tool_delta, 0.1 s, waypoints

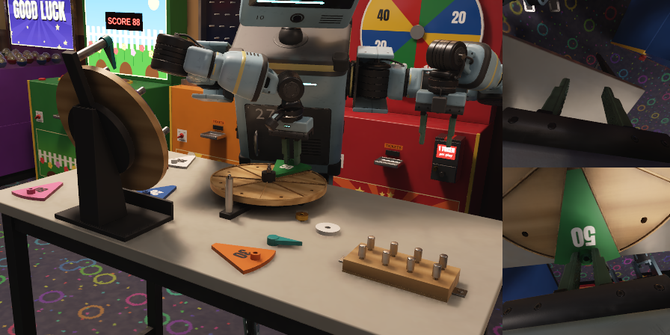R 123 392 1402, 9 98 15, -90 1 44, 19. L 465 298 1276, 0 100 0, 92 0 -40, 52. Base. Camera 1304, 1 29 96, 100 -3 0

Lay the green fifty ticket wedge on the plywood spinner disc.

R502500503500501500481 L500500501500500499500 B500501500
